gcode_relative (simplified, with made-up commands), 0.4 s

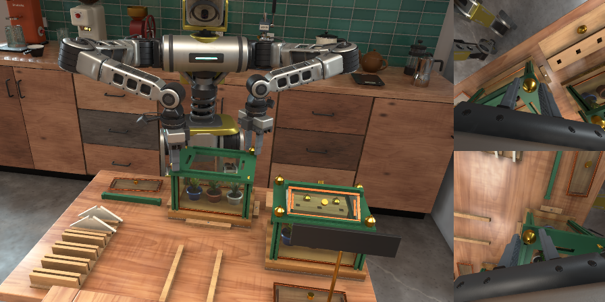R 406 -116 192, 0 1 -100, -99 -15 0, 35. L 320 137 192, 0 0 -100, 85 52 0, 35. Base. Camera 1378 -117 735, -88 14 -46, 14 99 5

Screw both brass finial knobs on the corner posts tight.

T1 G91 G1 X0.2 Y0.3 Z-0.4 A-0.3 B-0.2 C46.9 S35.5
T2 G91 G1 X-0.2 Y0.0 Z0.0 A0.1 B0.0 C46.9 S35.1
